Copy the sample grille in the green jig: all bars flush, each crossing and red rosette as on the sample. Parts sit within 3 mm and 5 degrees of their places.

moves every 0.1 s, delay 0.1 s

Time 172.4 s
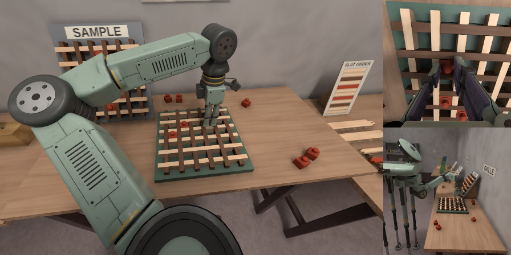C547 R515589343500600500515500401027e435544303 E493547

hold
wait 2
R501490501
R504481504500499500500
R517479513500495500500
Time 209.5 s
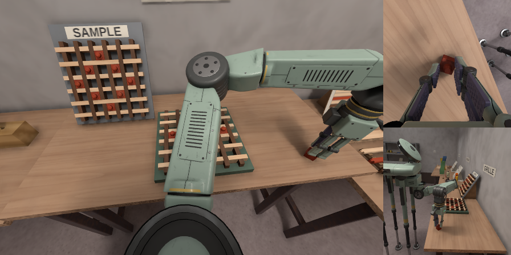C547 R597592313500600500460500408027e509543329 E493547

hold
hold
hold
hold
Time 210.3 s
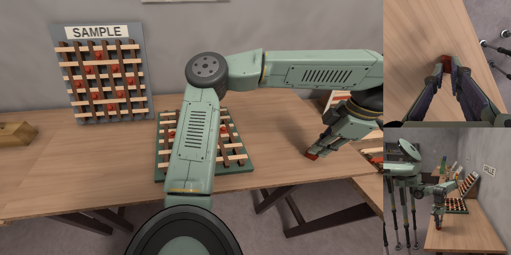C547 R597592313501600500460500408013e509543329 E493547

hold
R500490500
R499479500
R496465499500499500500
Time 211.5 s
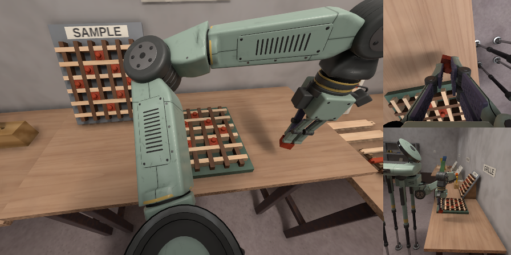C547 R567574312501600501488501401013e476535323 E493547

R435501498499482501500
R436501498499482501500
R436501497499481501500
R437501497499482502500
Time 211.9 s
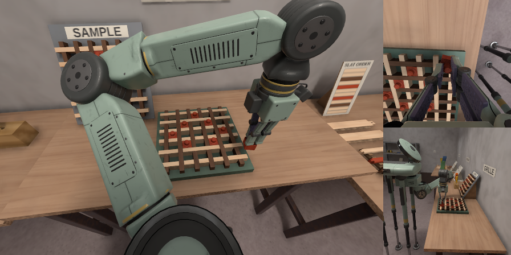C547 R541574311502600501515500401013e449539313 E493547

R440502497499483502500e450511454
R451509497499486501500e458506452
R464516498500490501500e469508463
R481517500500494501500
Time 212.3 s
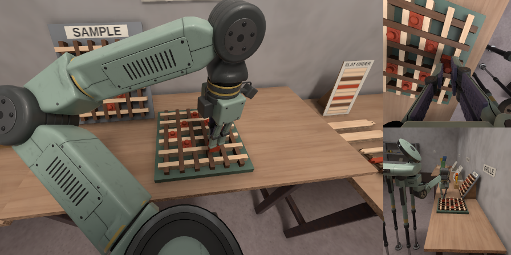C547 R513576310501600500542500409013e428543294 E493547

R493514500
hold
R500502500
hold
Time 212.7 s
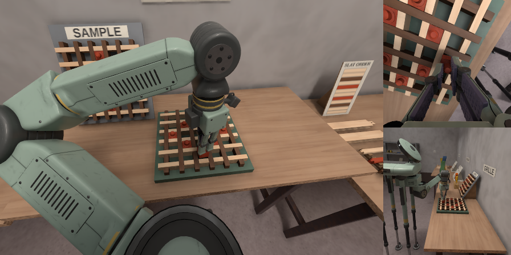C547 R508582309500600500546500411013e423547290 E493547

hold
R500501500500502500500
R500501500500504500500
R500501500500505500500e500500499
R500501500500506500500e499496495
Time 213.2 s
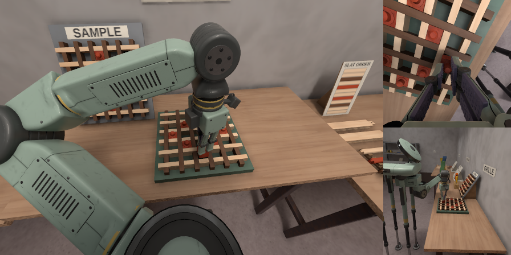C547 R508582310500600500544500410013e423548290 E493547

R499501500500505500500e499494494
R499501500500504500500e498495494
R500504500500503500500e499497496
R500506500
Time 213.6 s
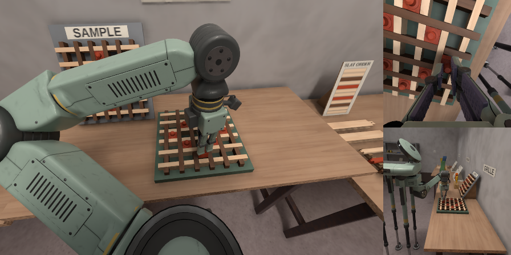C547 R507582310500600500537500407013e423546288 E493547

R500508500
R500512500
R500511500
R500506500
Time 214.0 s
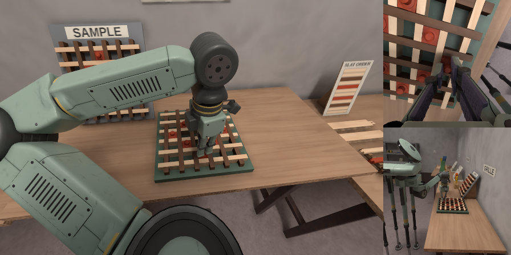C547 R507585310500600500536500407013e422546288 E493547

R500505500
R500504500
R500503500
R500502500
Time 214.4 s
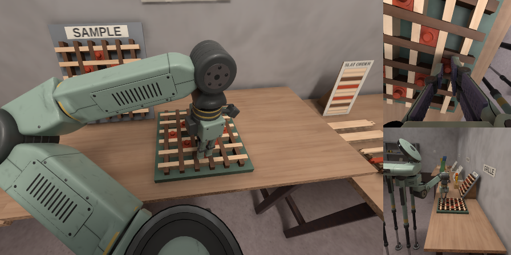C547 R507588309500600500536500407013e422547288 E493547

hold
R500501500
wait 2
R500501500500500500514
hold
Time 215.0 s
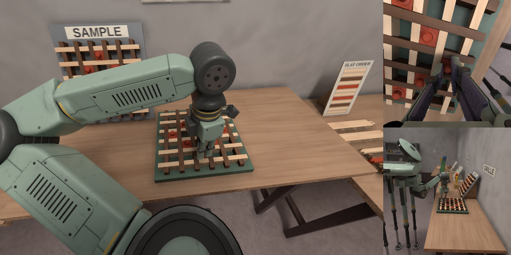C547 R507589309500600500536500407013e422548288 E493547

hold
hold
hold
hold
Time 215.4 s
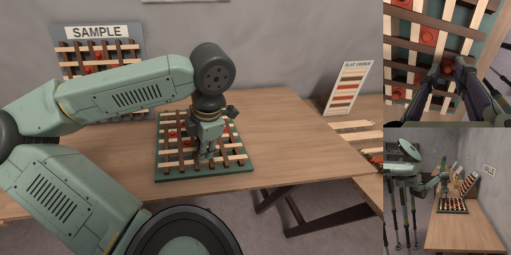C547 R507589309500600500536500407027e422548288 E493547

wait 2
R500492500
R501482501
R508472506500503500500
R518466513500506500500
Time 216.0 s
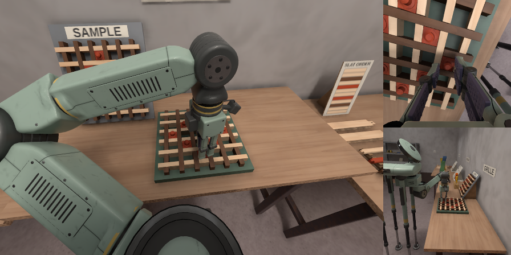C547 R508585310500600500536500407027e423546288 E493547

R531471521500509500500
R540478528500512500500
R542484529500512500500
R537487526500511500500
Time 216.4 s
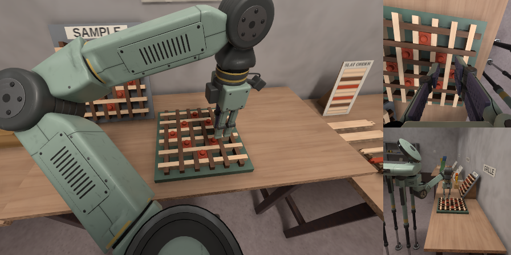C547 R522572319500600500522499402027e435538299 E493547

R527490519501508500500
R518494512501505500500
R508497506
R503499502501501499500
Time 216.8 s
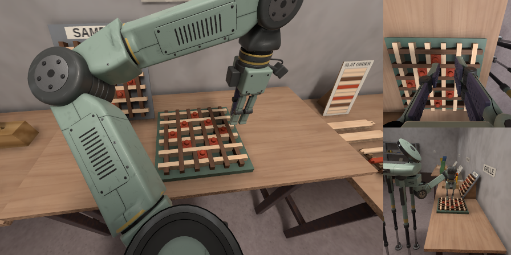C547 R532568326500600499512500401027e447534308 E493547

hold
hold
hold
hold
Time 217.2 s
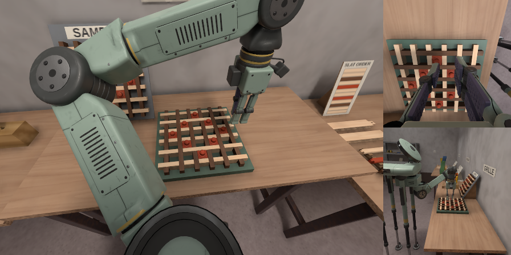C547 R532568327500600500511500401027e448534309 E493547

hold
hold
hold
hold
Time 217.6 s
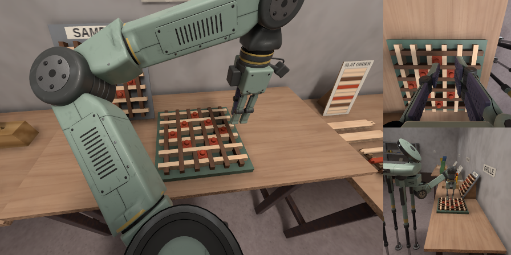C547 R532568327501600500511500401027e448534309 E493547

hold
hold
hold
hold
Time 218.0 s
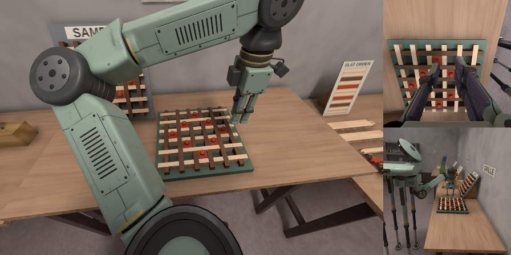C547 R532568327501600500511500401027e448534309 E493547

done
